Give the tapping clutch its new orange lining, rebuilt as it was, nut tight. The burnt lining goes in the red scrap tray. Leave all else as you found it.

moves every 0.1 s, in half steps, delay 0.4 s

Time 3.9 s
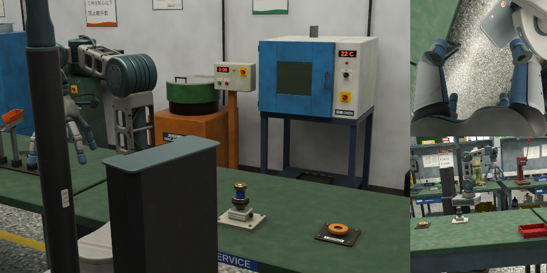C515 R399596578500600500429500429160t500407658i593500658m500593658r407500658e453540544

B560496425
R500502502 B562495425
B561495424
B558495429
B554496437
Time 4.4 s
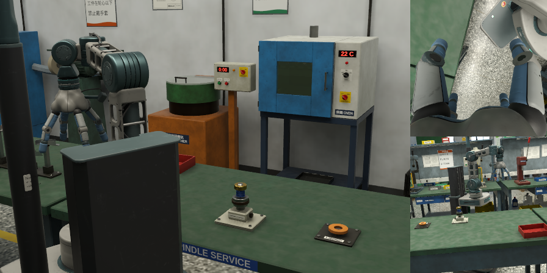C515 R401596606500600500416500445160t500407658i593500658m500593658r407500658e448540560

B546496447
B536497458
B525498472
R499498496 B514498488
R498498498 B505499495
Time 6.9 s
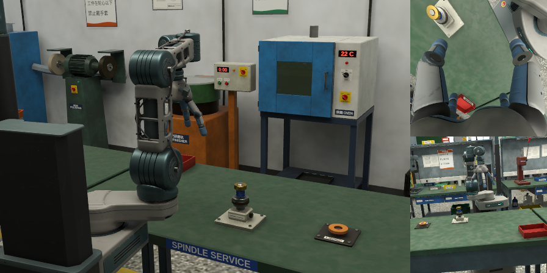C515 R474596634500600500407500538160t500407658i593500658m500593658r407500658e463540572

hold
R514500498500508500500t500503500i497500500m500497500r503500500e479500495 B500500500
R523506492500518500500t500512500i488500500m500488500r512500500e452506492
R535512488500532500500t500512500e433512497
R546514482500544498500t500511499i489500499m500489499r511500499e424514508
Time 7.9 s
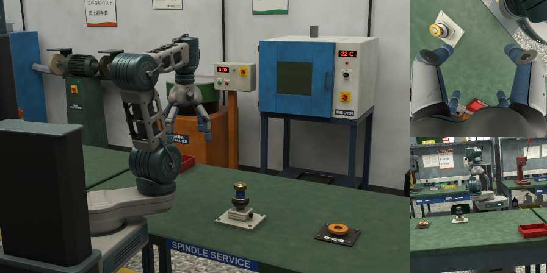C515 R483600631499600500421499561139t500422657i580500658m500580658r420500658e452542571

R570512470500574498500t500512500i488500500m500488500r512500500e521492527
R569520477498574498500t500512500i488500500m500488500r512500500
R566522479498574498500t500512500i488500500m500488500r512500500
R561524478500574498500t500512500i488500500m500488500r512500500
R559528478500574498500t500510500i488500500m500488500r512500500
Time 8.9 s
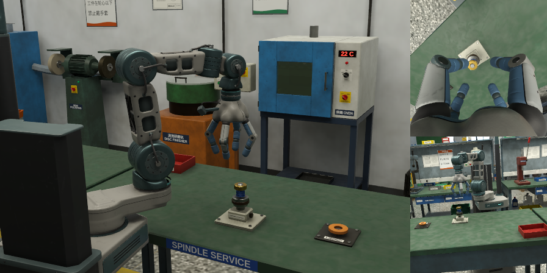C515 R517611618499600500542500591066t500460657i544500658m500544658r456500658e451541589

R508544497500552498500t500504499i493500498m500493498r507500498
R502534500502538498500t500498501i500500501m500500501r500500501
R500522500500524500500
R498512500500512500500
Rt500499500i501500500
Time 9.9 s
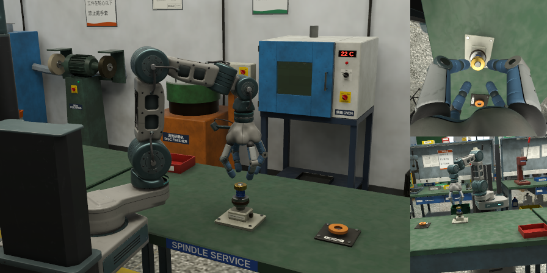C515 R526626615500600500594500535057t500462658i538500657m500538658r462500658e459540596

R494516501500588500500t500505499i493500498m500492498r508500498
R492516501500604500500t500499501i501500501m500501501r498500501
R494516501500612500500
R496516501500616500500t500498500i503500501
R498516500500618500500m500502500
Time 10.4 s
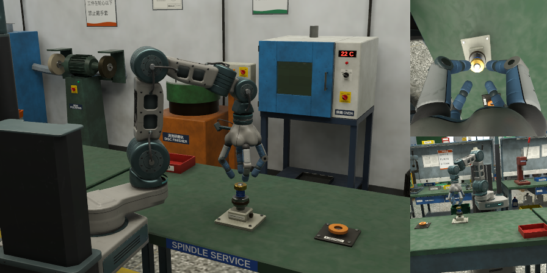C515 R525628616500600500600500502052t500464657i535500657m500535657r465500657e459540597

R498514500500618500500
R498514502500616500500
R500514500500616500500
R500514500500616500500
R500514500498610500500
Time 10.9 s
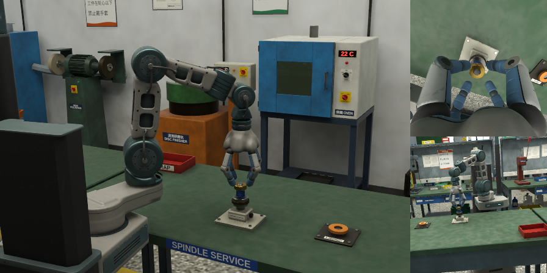C515 R524632616500600500552500414053t500464657i536500658m500535658r464500658e458541602

R500514500498600500500
R500512500500576498500
R500508500500550498500
R500504500500526500500
hold
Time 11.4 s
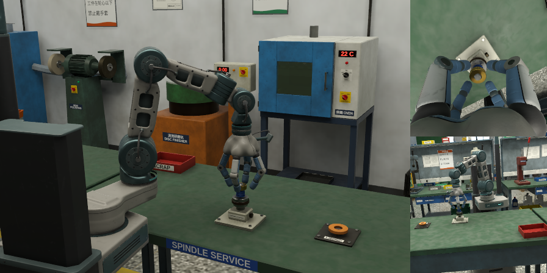C515 R524636616499600500453500412053t500464657i536500658m500536657r464500658e459542606

hold
hold
R496496501500498500500t500511500i488500500m500488500r513500500
R496492501500494500500
R496494501500494500500t500512500i488500500m500488500r513500500
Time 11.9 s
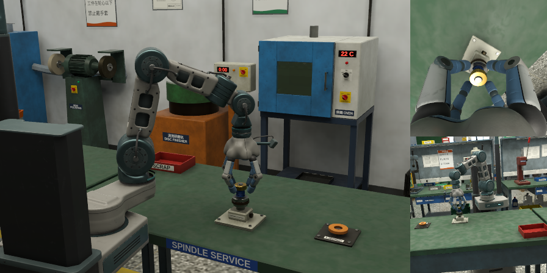C515 R524638616500600500427500432053t500464657i536500658m500536657r464500658e459542607

R500498500500494500500t500502499i496500498m500496498r505500498
R500500500500494500500t500509495i484500491m500483491r518500490
R500500500500486500500t500517490i472500483m500471483r530500481
R500498500500446500500t500521488i467500479m500467479r535500477
R500496500500404500500t500523487i464500477m500464476r538500475
R500496500500382500500t500525485i461500473m500460472r541500471
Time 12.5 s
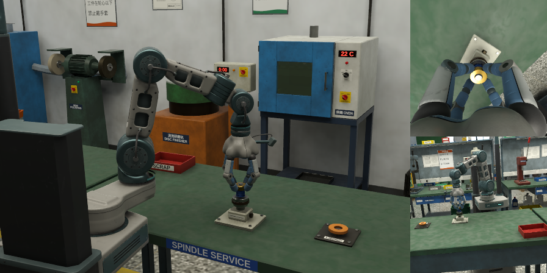C515 R523637616500600500430500429034t500474658i526500658m500527658r473500659e458542607

R500496500500378500500t500526484i460500471m500459470r542500469
R500496500502378500500t500523487i463500475m500463475r539500473
R500496500502378500500t500526484i460500471m500459470r542500469
R500496500500378500500
R502496500500380500500t500526485
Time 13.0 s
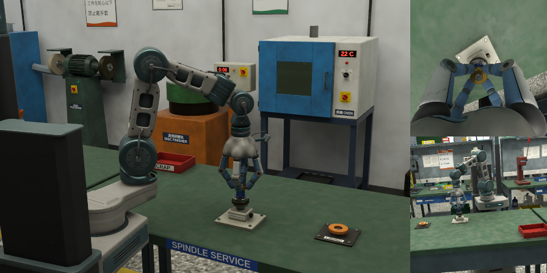C515 R523637616500600499481499402030t500476655i524500656m500525656r475500657e459541606

R502496500500380502500e508498476
R502496500500380502500
R502496500502380500500
R502496500502380500500
R502496500500378500500
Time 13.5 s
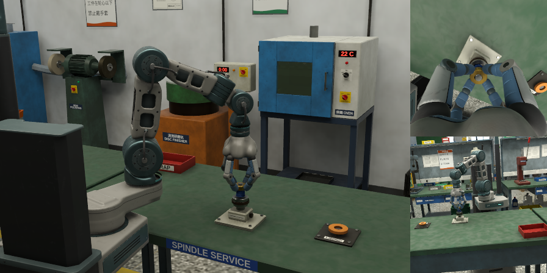C515 R523637616500600499580499439030t500476655i524500656m500525656r475500657e459541603

R502496500500378500500
R502496500500380500500
R502496500500380500500
R502496500500380500500
R502496500500380500500
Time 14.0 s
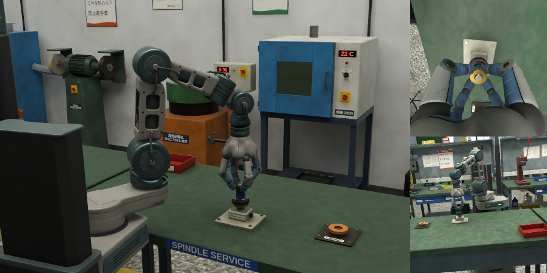C515 R523637616500600500590500544030t500476655i524500656m500524656r475500657e461541597

R502496500500380500500
R502496500500378500500
R502496500500378500500
R502496500500380500500
R502496500500380500500
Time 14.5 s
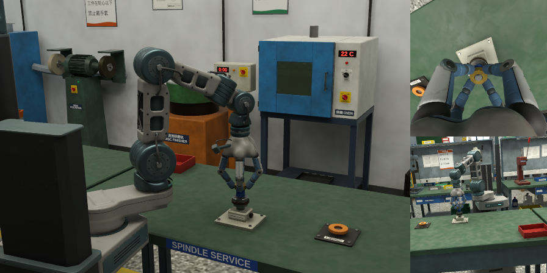C515 R523637616500600500501500600030t500476655i524500656m500525656r475500657e463540591

R500496500500388500500
R500496500500428498500
hold
R500496500500496500500t500523487i462500474m500462473r540500472
Rt500518490i469500481m500468480r533500479
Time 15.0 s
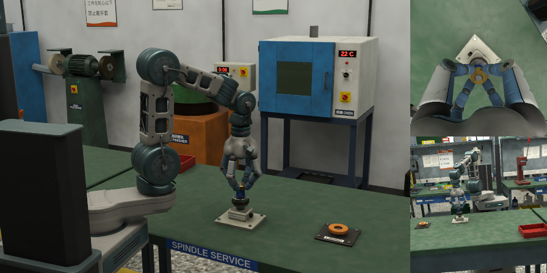C515 R523637616499600500411499546030t500476655i524500656m500525656r475500657e466541585

Rt500517492i471500483m500470482r531500481
Rt500513494i477500488m500477488r524500487
R500496500500504500500t500505498i492500496m500492496r509500496
R500496500500506500500t500499500i501500500m500501500r499500500
R500496500500510500500t500497500i503500500m500503500r497500500
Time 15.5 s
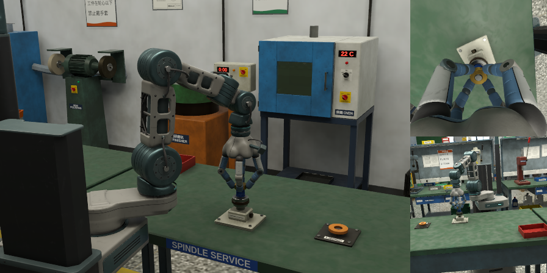C515 R523637616499600500401499515030t500476655i524500656m500525656r475500657e467541584

R500498500500518498500t500497500i503500500m500503500r497500500
R500500500500556500500
R500500500500596500500
R500500500500616500500r499500500
R498500500500620500500
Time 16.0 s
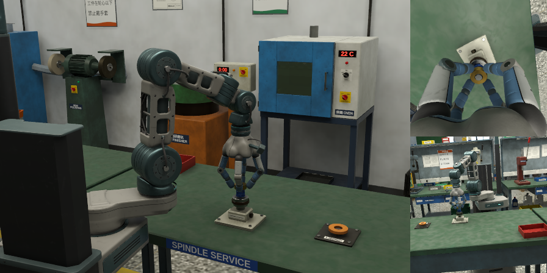C515 R523636616500600500402500521036t500473656i527500657m500528657r472500657e467541584

R498500500500620500500t500498500i503500500m500502500r497500500
R500500500498620500500t500498501
R500500500498620500500t500497501m500503500
R500500500500620500500i502500501m500502501r498500500
R500500500500620500500t500498501
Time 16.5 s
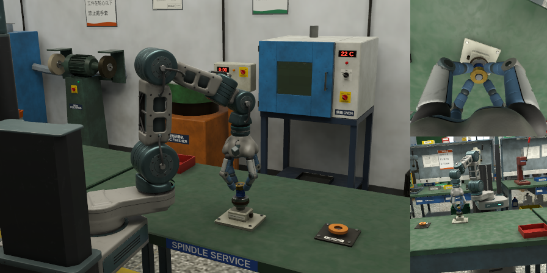C515 R523636616500600501457500590039t500471656i529500657m500529657r470500657e464540588

R500500500500620500500
R500500502500620500500
R500500500500620500500
R500500500500620500500
R500500500500620500500
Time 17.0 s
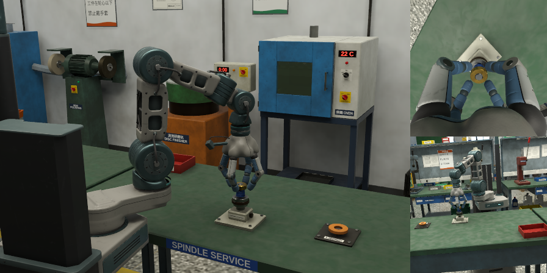C515 R523637616500600500561500579046t500468657i532500657m500533657r467500657e462540594

R500498500500620500500
R500498500500622500500
R500500500500622500500
R500500500500620500500
R500500500500620498500
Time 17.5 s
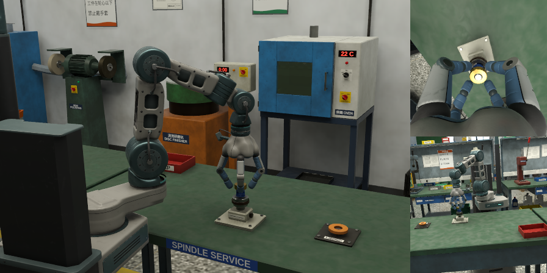C515 R523637616500600500598500481047t500467658i533500657m500533658r467500657e460541599

R500500500498620498500
R500500500500620500500
R500500500500620500500
R500500500500620500500
R498500500500612500500
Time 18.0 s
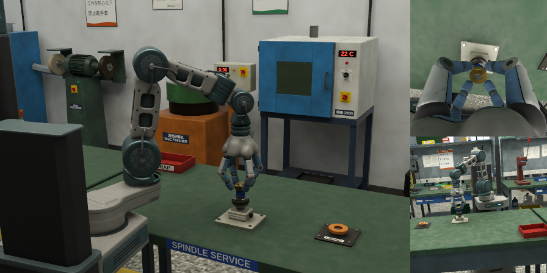C515 R523637616500600500527500404047t500467658i533500657m500533658r467500657e459541604

R500498500500572500500
hold
hold
hold
R500500500500496500500t500512500i488500500m500488500r511500500
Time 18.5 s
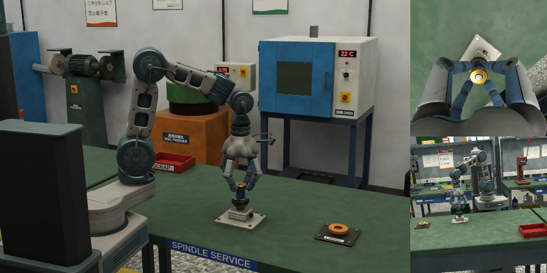C515 R523636616500600500430500428047t500467658i533500657m500533658r467500657e458542607

R500500500500494500500
R500500500500492500500t500508500i489500500m500492500r512500500
R500500500500482500500t500503498i496500498m500495497r503500498
R500502500500444500500t500509495i488500493m500486493r511500494
R500502500500404500500t500514493i480500489m500479489r519500490
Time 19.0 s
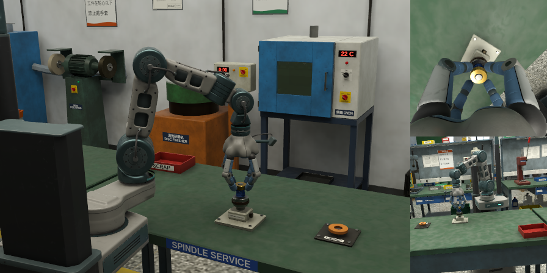C515 R523636616500600500428500430035t500473658i527500658m500528658r472500658e458542607

R500500500500384500500t500515493i478500489m500477489r521500490
R500500500500378500500i479500490
R500498498500378500500
R500498498500380500500
R500500498500380500500
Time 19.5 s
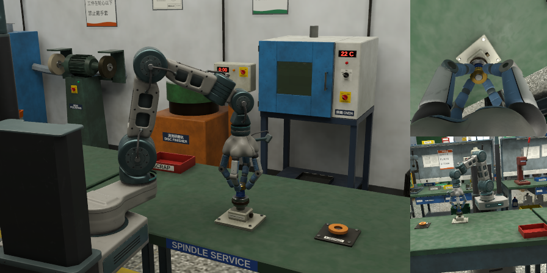C515 R523637616500600500471500404031t500476657i525500657m500526658r474500657e458542606

R500500498502380500500
R502498498500380500500e508496476
R502498500500380500500
R502500500500378502500
R502498500500378500500
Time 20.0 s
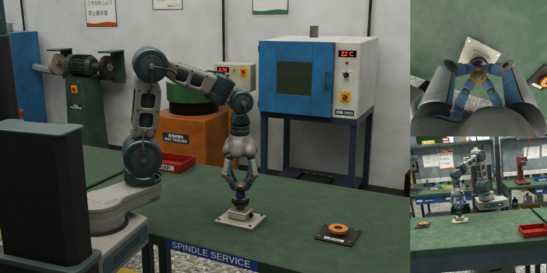C515 R523636616500600500572499431031t500476657i525500657m500525658r475500657e459541603

R502498500500380500500
R502498500500380500500
R502498500500380500500
R502498500500380500500
R502498500500380500500
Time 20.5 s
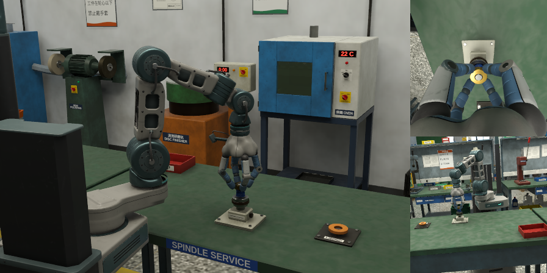C515 R523636616500600500594500534031t500476657i525500657m500525658r475500657e460540598

R502498500500378500500
R502498500500378500500
R502498502500380500500
R502498502500380500500
R500498502500380500500
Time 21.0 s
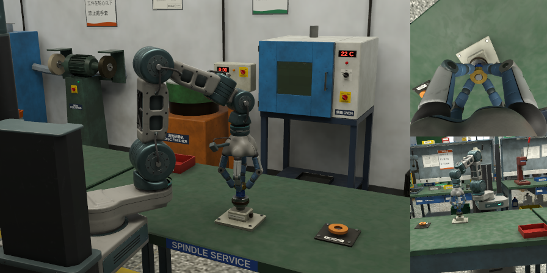C515 R523636616500600500512500599031t500476657i525500657m500525658r475500657e462540592

R500498502500380500500
R500500500500388500500
R500500500500428500500
R500498500500472500500
hold
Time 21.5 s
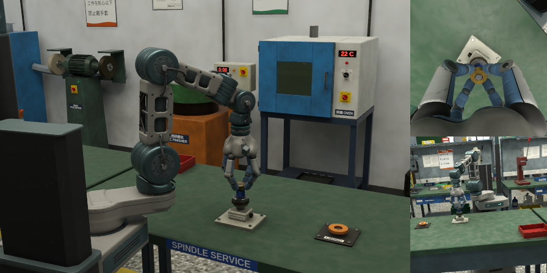C515 R523636616500600500417500556031t500476657i525500657m500525658r475500657e465540586

hold
hold
hold
hold
hold
hold
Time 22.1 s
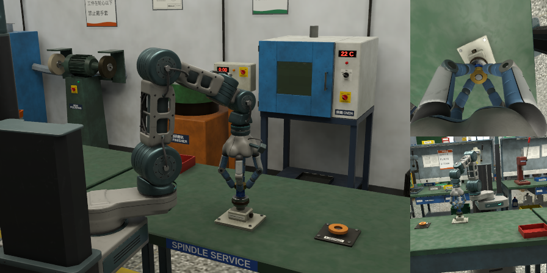C515 R523636616500600500401500516031t500476657i525500657m500526658r475500657e466540584

R500498500500502500500t500507497i489500495m500488495r511500495
R500498500500506500500t500501500i499500500m500501500r501500500
R500498500500510500500t500498500i502500500m500502500r498500500
R500498500500518500500t500496500i504500500m500504500r496500500
R498498500500556500500t500493499i507500499m500506499r493500499
R498500500500596500500t500493500r493500500
R500500502500616500500t500496500i504500500r497500500
R500500502500620500500m500501500
R500500500500620500500
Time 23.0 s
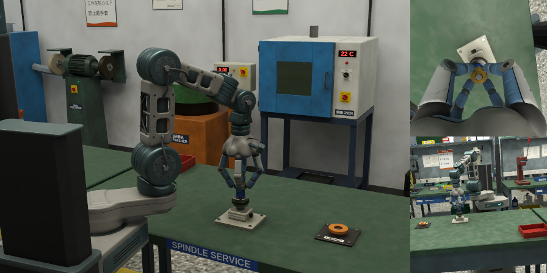C515 R523636616500600500403500523037t500473658i527500658m500529658r472500658e466540584

R498500500500620500500
R500500500500620500500
R500500500498620500500
R500500500500620502500
R500500500500620500500
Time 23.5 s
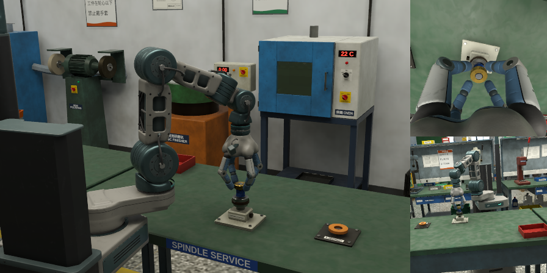C515 R523636616500600501467500594048t500467657i533500657m500533657r467500657e463540589

R500500500500620500500
R500500500500620500500
R500500500500622500500
R500500500500622500500
R500500500500620500500
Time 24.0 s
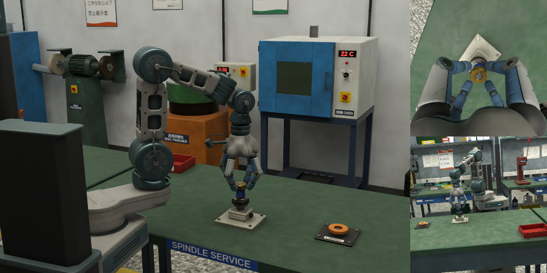C515 R523636616500600500569500572047t500467657i533500657m500533657r467500657e461540595

R500500500500620500500
R500500500500620500500
R500500500500620500500
R500500500500620500500
R500498500500620500500
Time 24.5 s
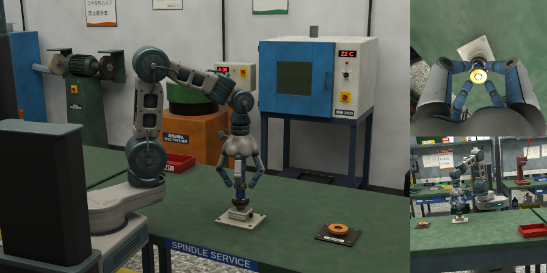C515 R523636616500600500595500470047t500467657i533500657m500533657r467500657e459540600

R500500500498620500500
R500500500498620500500
R500500500500620500500
R500500500500612498500
R500500500500572498500
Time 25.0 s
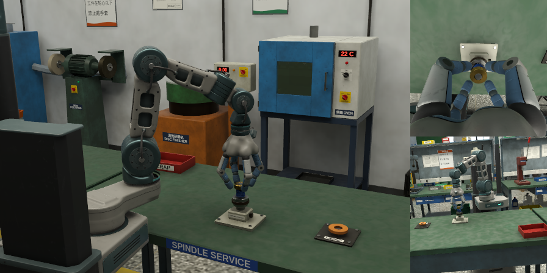C515 R523636616500600500516500401047t500467657i533500657m500533657r467500657e458541605

hold
R500500500500504500500
hold
hold
R500500500500496500500t500506500i494500500m500494500r505500500
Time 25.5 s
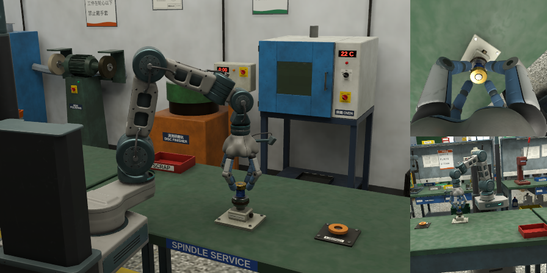C515 R523636616500600500428500430047t500467657i533500657m500533657r467500657e458541607

R500500500500492500500t500512500i488500500m500488500r511500500
R500500500500490500500t500512500i488500500m500488500r511500500
R500500500500482500500t500501499i498500499m500498499r502500499
R500500500500444500500t500504497i491500495m500491495r508500496
R500500500500404500500t500510494i484500491m500483491r516500492
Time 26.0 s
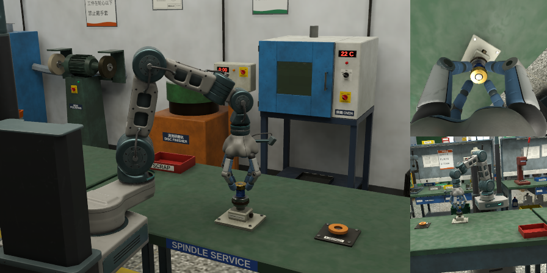C515 R523636616500600500428500431041t500470657i530500658m500530657r469500657e458541607

R500498500500384500500t500509496i485500493m500485493r514500494
R500498500500380500500t500510496i484500493m500484493r515500493
R500498500500380500500t500511495i482500491m500482491r517500491
R500498500500380500500m500481491r518500491
R500498500500378500500
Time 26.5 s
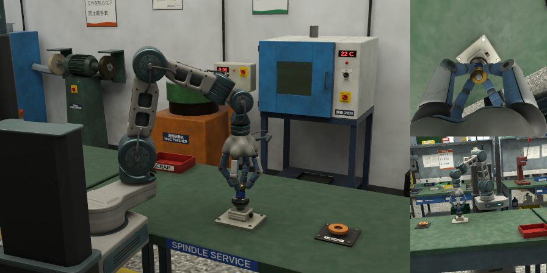C515 R523636616500600500471500404032t500475657i525500657m500526657r474500657e458541607

R500498500500378500500i482500491
R502498500500380500500
R502496500500380500500e508500474
R502498500500380502500
R502498500500380502500
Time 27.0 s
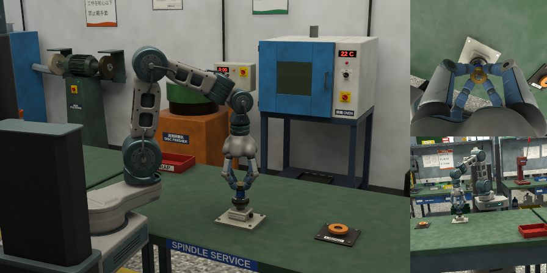C515 R523636616501600500573500431031t500475656i525500657m500526657r475500656e458541603

R500496500500380500500
R502496500500378500500
R502498500500378500500
R502498500500380500500
R500496500500380500500
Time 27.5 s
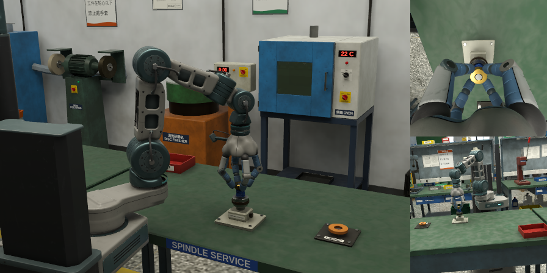C515 R523636616500600500594500533031t500475656i525500657m500525657r475500656e460540598

R500496500500380500500
R500498500502380500500
R500498500500380500500
R500496500500378500500
R500496502500378500500
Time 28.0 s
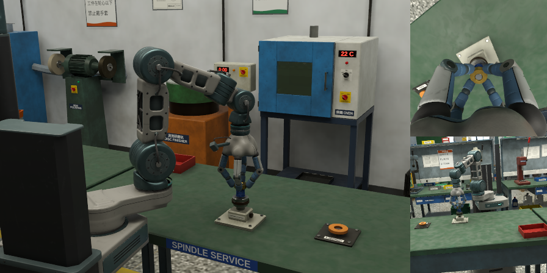C515 R523636616500600500512500599031t500475656i525500657m500525657r475500656e462540592

R500498500500380500500
R500498500500388500500
R500496500500428500500
hold
R500498500t500509496i485500493m500484492r515500493
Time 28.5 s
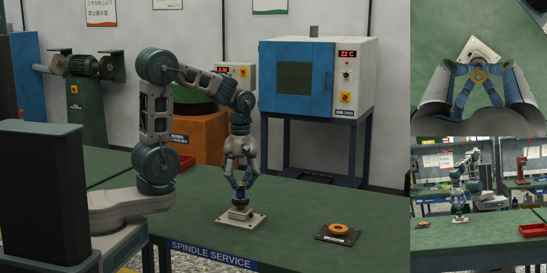C515 R523636616500600500417500555031t500475656i525500657m500526657r475500656e465540586

Rt500507497i487500494m500486494r512500495
Rt500505498i491500496m500490496r509500496
R500498500500502500500t500502500i497500499m500497499r503500499
R500498500500506500500t500499500i501500500m500501500r499500500
R500498500500510500500t500497500i503500500m500503500r497500500
R500498500500518500500t500496500i504500500m500504500r496500500
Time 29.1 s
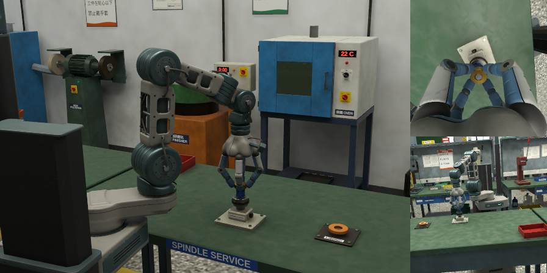C515 R523636616500600500401500516032t500475656i525500657m500526657r475500656e466540584

R500500500500556500500
R500500500500596500500t500497500i503500500m500503500
R498500500500616500500t500497500i503500500r498500500
R498500500500620500500m500502500r498500500
R500500500500620500500
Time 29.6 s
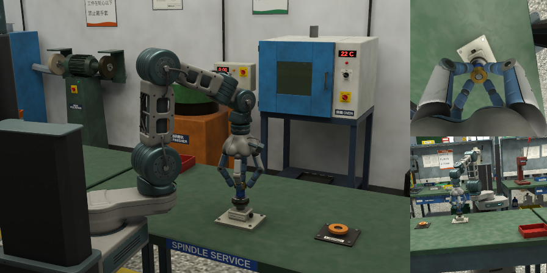C515 R523636616500600500404500528040t500471657i529500657m500530657r471500657e466540584

R500500500500620500500
R500500500500620500500r499500500
R500500500500620500500
R500500502500620500500
R500500500500620500500t500499500
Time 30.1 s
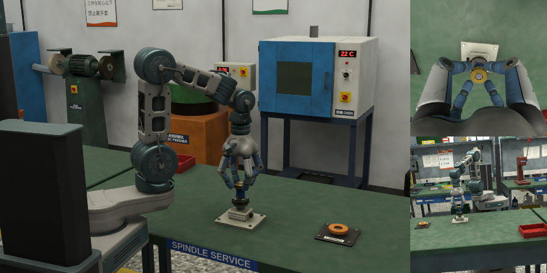C515 R523636616500600500477500597046t500468657i532500657m500532657r468500657e463540589

R500500500500620500500
R500500500500620500500
R500500500500620500500
R500500500500620500500
R500500500500620500500
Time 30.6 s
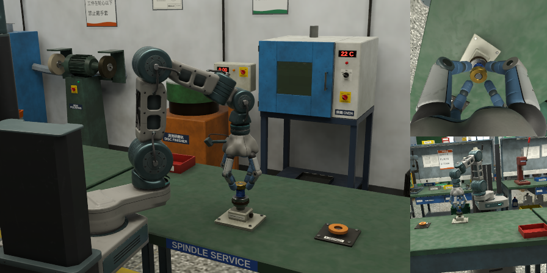C515 R523636616500600500577499564047t500467657i532500657m500533657r467500657e461540595

R500498500500620500500
R500498500500620500500
R500500500500620500500
R500500500500622500500
R500500500500622500500
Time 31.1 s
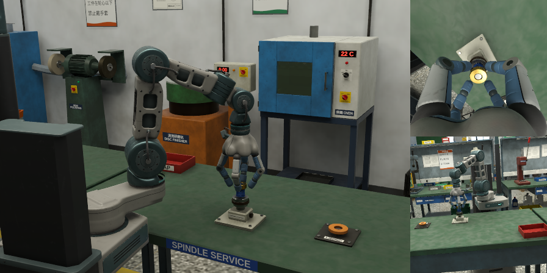C515 R523636616500600500592500460047t500467657i532500657m500533657r467500657e459541600

R498500500500620500500
R500500500500620500500
R500500500500620500500
R500500500498612500500
R500500500498570500500
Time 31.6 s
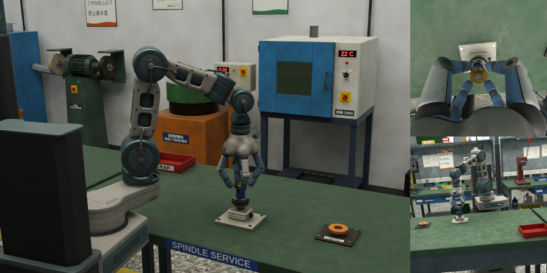C515 R523636616500600500505500400047t500467657i532500657m500533657r467500657e458541605

R500500500500526500500
hold
R500500500500500498500
hold
hold
